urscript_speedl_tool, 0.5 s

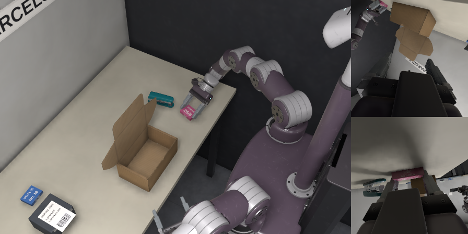R 60 1376 1166, -57 64 -51, 67 -1 -75, 67. L -22 1234 614, -37 7 93, -91 18 -37, 94. Base. Camera 1395, 0 77 64, 100 0 0

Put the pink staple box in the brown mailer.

speedl(in_tool([-0.145, 0.025, -0.001, -0.06, 0.00, -0.05]), a=5) # right
rq_move(87) # right
speedl(in_tool([0.000, 0.000, 0.001, 0.00, 0.00, 0.00]), a=5) # left
rq_move(0) # left
set_base([0.000, 0.000, 0.000])
